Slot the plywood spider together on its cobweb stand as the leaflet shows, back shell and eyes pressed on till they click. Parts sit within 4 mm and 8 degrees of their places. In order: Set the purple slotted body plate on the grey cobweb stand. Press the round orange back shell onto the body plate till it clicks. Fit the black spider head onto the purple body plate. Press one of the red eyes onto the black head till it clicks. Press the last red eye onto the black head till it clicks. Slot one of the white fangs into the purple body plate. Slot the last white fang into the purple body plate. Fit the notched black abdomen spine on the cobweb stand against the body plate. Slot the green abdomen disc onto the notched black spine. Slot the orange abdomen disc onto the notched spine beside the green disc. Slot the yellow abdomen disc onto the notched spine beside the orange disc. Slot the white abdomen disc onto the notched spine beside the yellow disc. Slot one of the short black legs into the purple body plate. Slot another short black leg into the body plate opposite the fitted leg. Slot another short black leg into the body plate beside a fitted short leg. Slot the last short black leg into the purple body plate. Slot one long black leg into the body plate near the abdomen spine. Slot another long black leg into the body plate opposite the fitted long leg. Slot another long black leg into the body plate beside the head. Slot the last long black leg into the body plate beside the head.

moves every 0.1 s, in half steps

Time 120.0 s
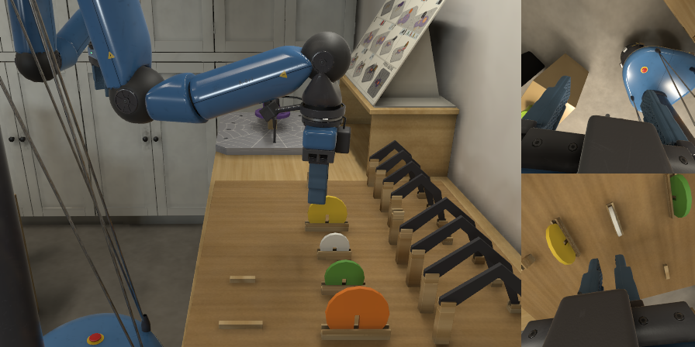C522 R523591437500600501483501401020e448551459 L384589624500600501554501416094e370553548

R512514378498476500500
R510514396498482500500
R507516416498486500500
R504516442498492500500
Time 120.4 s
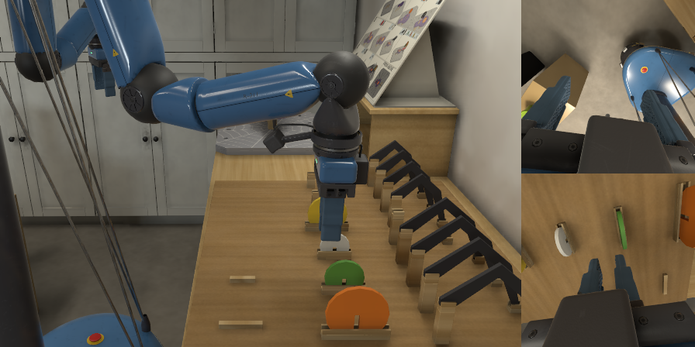C522 R525595414500600501498501400020e455548451 L384589624500600501554501416094e370553548

R504514466498496500500
R503508484
hold
hold
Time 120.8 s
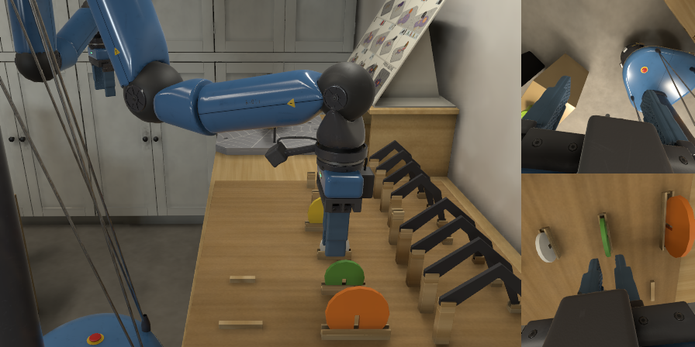C522 R525596410500600500500500400020e456547449 L384589624500600501554501416094e370553548

hold
R498516500
R498530500
R498534500
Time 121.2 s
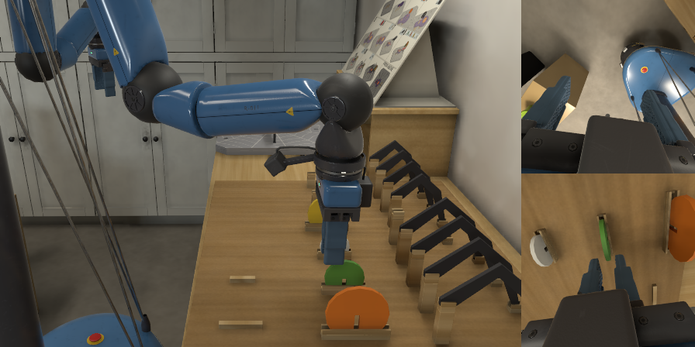C522 R525601410500600500500500400020e456548449 L384589624500600501554501416094e370553548

R500534500
R500526500
R500516500
R500508500
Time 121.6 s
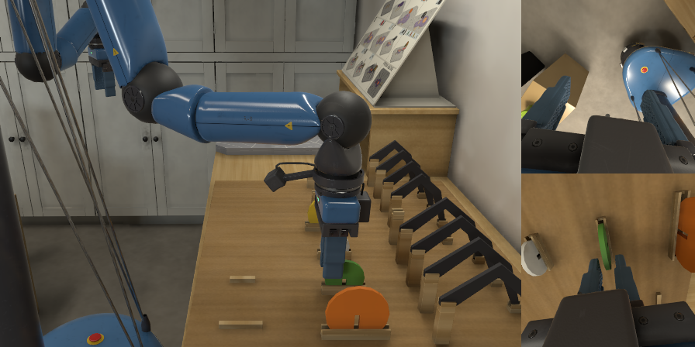C522 R525606410499600500500500400020e455548449 L384589624500600501554501416094e370553548

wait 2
R500498500500500500480
hold
R500500500
hold
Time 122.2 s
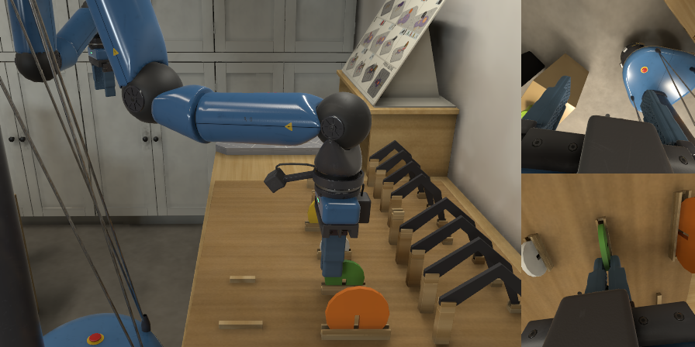C522 R525606410500600500500500400005e456548449 L384589624500600501554501416094e370553548

hold
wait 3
R500498500
R500494500
R500482500
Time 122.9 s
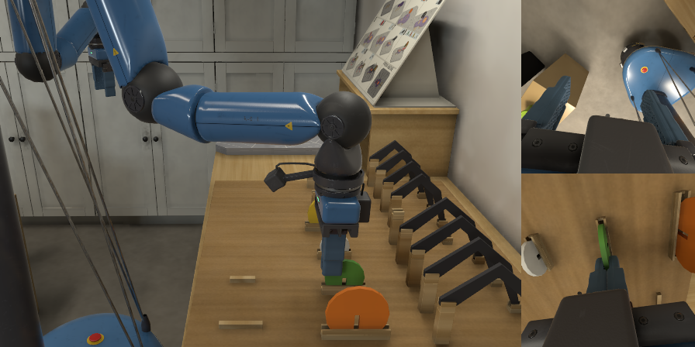C522 R525606410500600500500500400005e456548449 L384589624500600501554501416094e370553548

R498464500
R498440510
R497422526
R494426548500500500500
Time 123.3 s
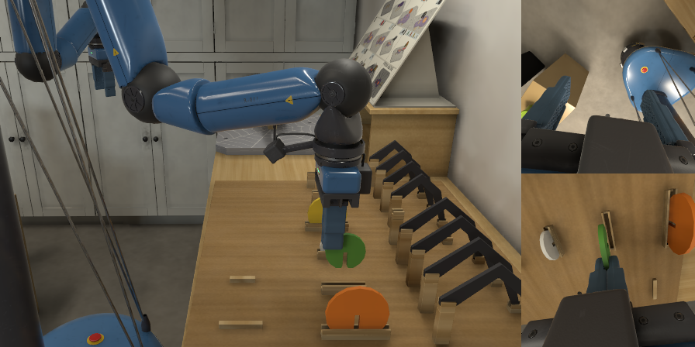C522 R525593412500600500500500400005e455548450 L384589624500600501554501416094e370553548

R492440568498500498500
R490454590497500491500
R487464607497500485500
R485474617499500486500
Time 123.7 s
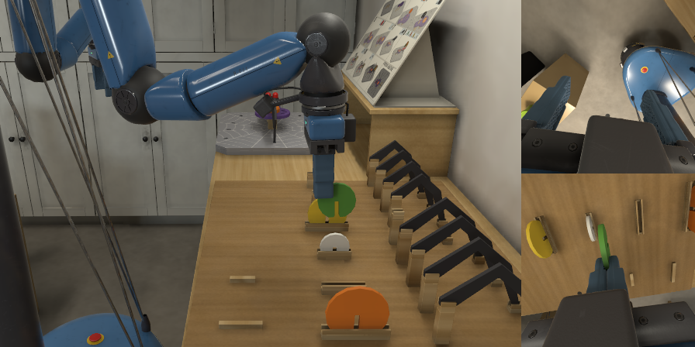C522 R523582431507600497499497400005e447551458 L384589624500600501554501416094e370553548

R484482621502498490500
R486488623505498493500
R486490625505500493500
R486490625507500495500
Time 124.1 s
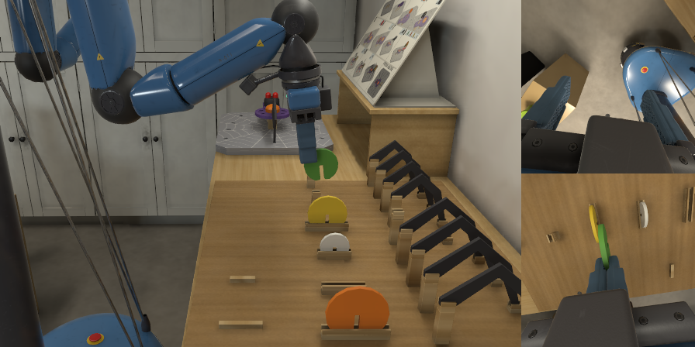C522 R519579458514599498500498400005e438552464 L384589624500600501554501416094e370553548

R486488623509498496500
R486488623509498496500
R486488625509498497500
R486488625508498499500
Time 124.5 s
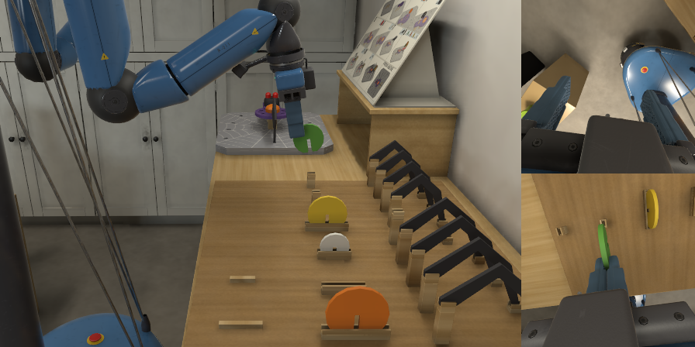C522 R516576485517598503501503400005e436553466 L384589624500600501554501416094e370553548

R486488625510500500500
R486490623510500500500
R486488623508498501500
R486488625508498503500
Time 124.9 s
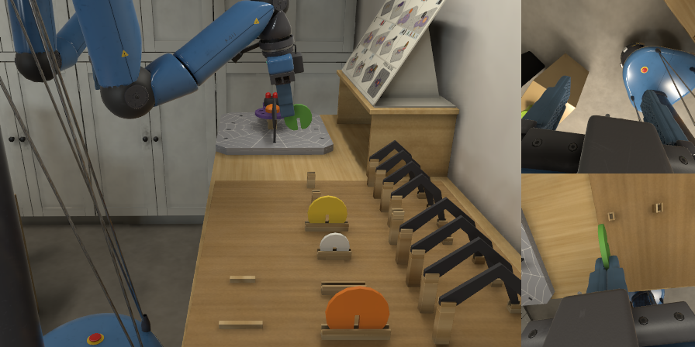C522 R513573512517598509501509400005e442552471 L384589624500600501554501416094e370553548

R486488625508498503500
R486488625505498505500
R486486625503500507500
R486486625501500508500
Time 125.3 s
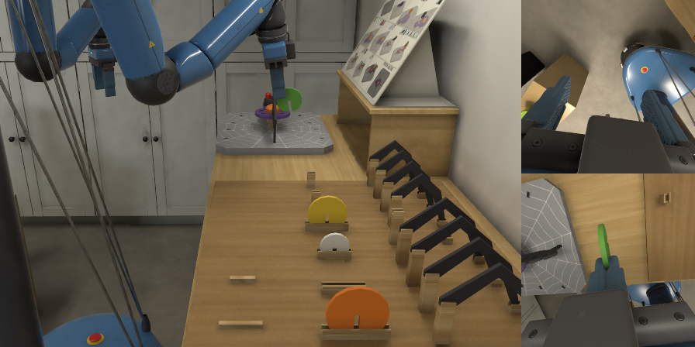C522 R510570540513598512501512401005e450548484 L384589624500600501554501416094e370553548

R486488625499498508500
R484488625496498509500
R484490623492500513500
R486494622487500514500
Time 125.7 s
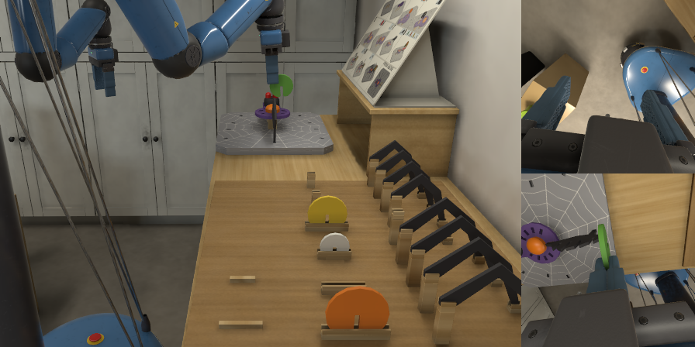C522 R507568567506600507501507400005e459538503 L384589624500600501554501416094e370553548

R485500615486500512500
R487510597491500506500
R491520576
R494526548
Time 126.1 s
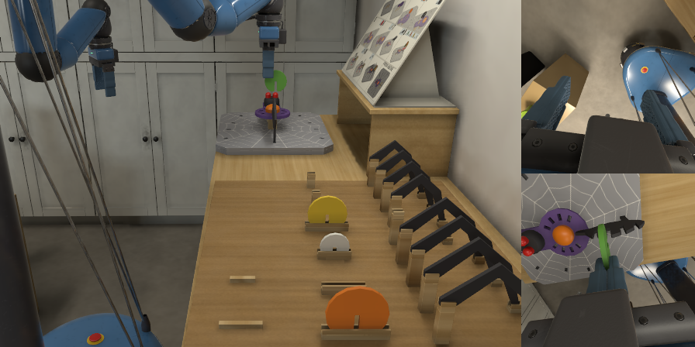C522 R505570589500600499501499400005e464524521 L384589624500600501554501416094e370553548

R496524522
R497516506
R500506502
hold
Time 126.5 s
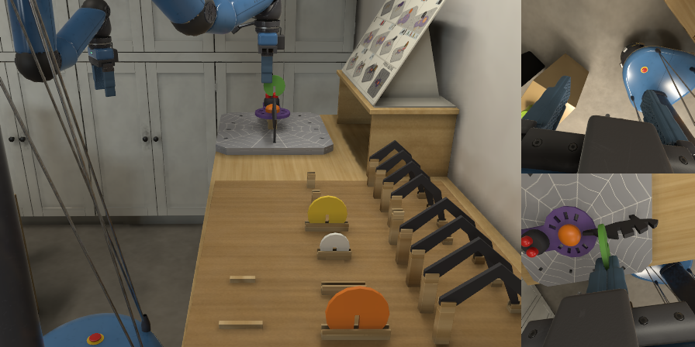C522 R504574591500600500501500400005e464522523 L384589624500600501554501416094e370553548

hold
hold
hold
hold
R498504498500498502500
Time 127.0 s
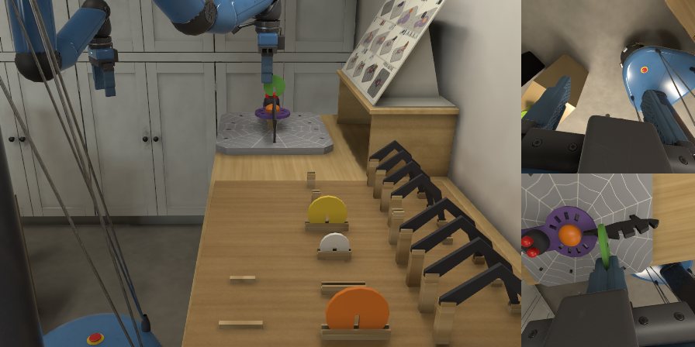C522 R504574592500600500501500400005e464522523 L384589624500600501554501416094e370553548

R498510498
R500512500
R500510500
R500508500
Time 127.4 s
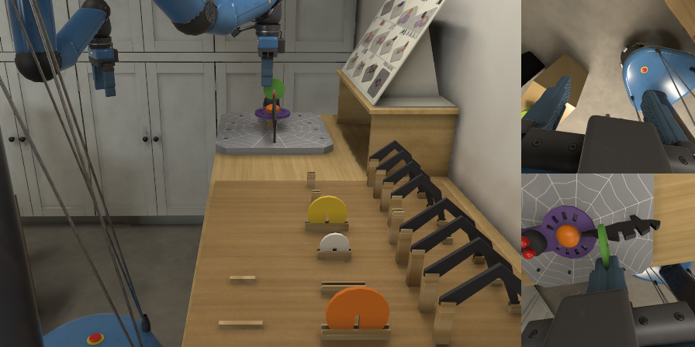C522 R504576591499600500502500400005e464522523 L384589624500600501554501416094e370553548

R500510500
R500510500
R500510500
R500510500
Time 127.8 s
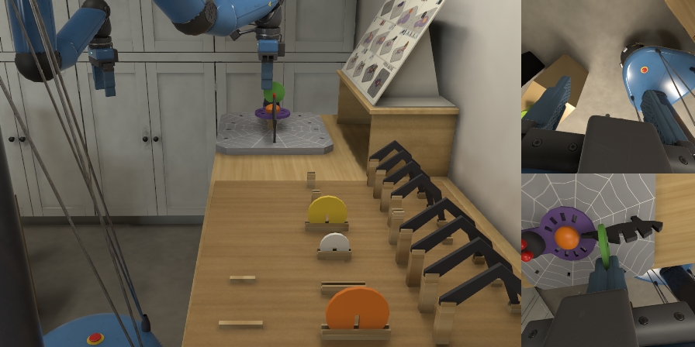C522 R504579591499600500502500400005e464522523 L384589624500600501554501416094e370553548

R500510500
R500510500
R500510500
R498510500
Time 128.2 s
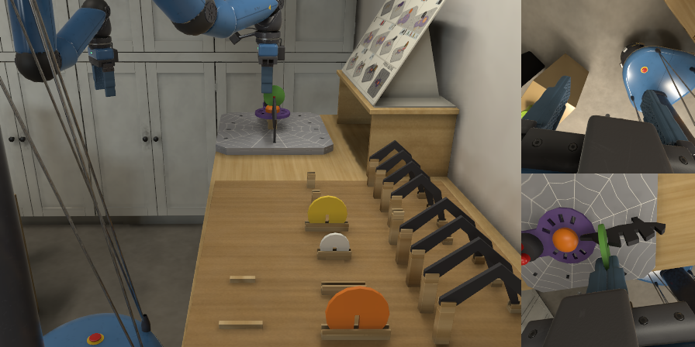C522 R504581592499600500502500400005e464522523 L384589624500600501554501416094e370553548

R498510498
R500510498
R500510500
R500510500
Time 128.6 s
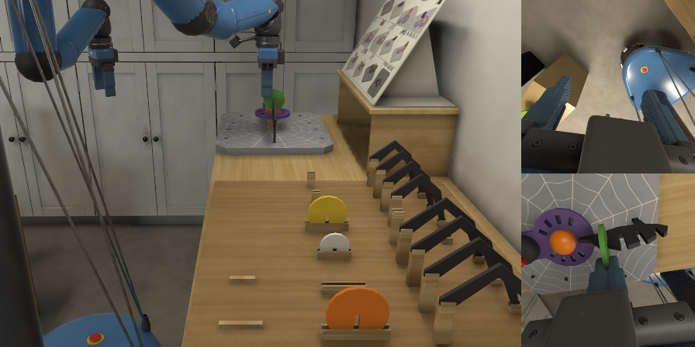C522 R504583591499600500502500400005e464522523 L384589624500600501554501416094e370553548

R500510500
R500510500
R500510500
R500510500
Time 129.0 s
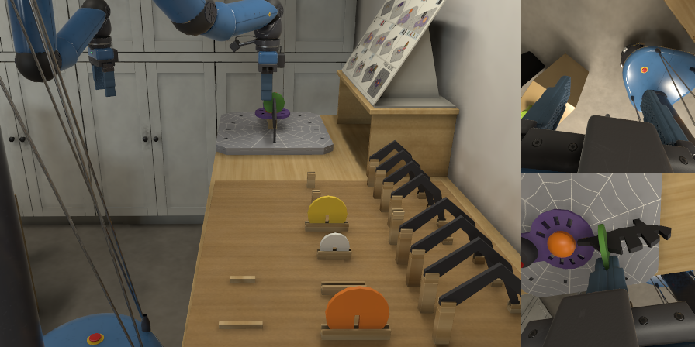C522 R504586591499600500502500400005e464522523 L384589624500600501554501416094e370553548

R500510500
R500510500
R500510500
R500510500
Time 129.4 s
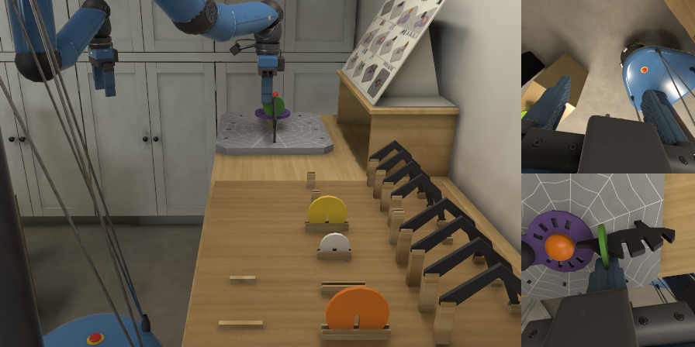C522 R504589592499600500502500400005e464522523 L384589624500600501554501416094e370553548

R498510498
R498510500
R500512500
R500510500
